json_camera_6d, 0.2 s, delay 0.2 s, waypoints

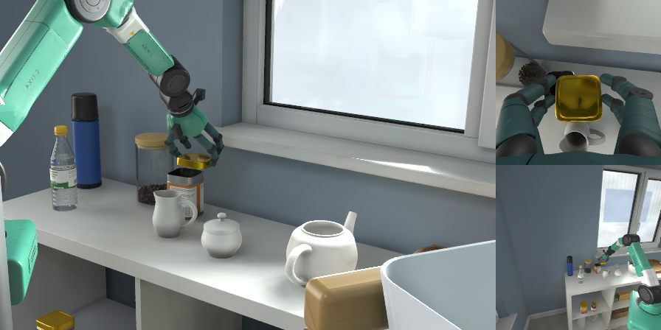R -119 -30 1700, 20 65 73, 90 18 -41, 66, tips 19 -41 147, 18 41 147, -18 46 147, -18 -46 147. Camera 607, 2 -96 -27
{"arm": {"position": [-0.119, -0.030, 1.700], "rotation": [0.397, -0.736, 0.549, 0.895, 0.178, -0.409], "gripper": 0.066, "thumb": [0.019, -0.041, 0.147], "index": [0.018, 0.041, 0.147], "middle": [-0.018, 0.046, 0.147], "ring": [-0.018, -0.046, 0.147]}}

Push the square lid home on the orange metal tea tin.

{"arm": {"position": [-0.139, -0.028, 1.747], "rotation": [0.442, -0.677, 0.589, 0.889, 0.246, -0.385], "gripper": 0.066, "thumb": [0.019, -0.041, 0.146], "index": [0.018, 0.041, 0.146], "middle": [-0.018, 0.014, 0.142], "ring": [-0.018, -0.014, 0.142]}}
